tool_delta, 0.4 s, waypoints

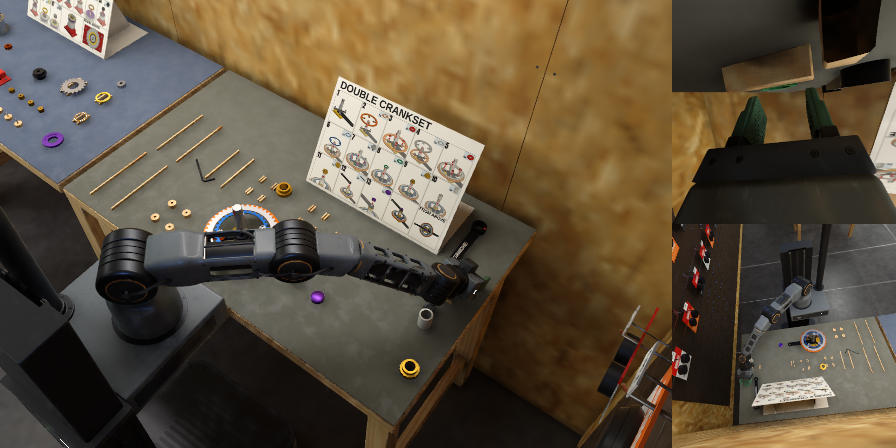R 327 1244 850, 58 61 53, -68 1 74, 50. Base. Camera 1273, 0 78 63, 100 0 0

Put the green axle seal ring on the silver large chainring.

R508499507 B500500500
